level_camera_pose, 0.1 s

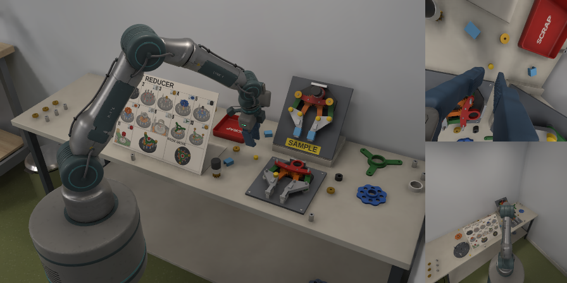R 105 958 1330, 11 97 21, 45 -24 86, 24. Base. Camera 1911, -3 59 81, 100 5 0
R526739583511597521545476586024 B500500500

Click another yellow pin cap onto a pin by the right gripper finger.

R529747585513597521548476584024
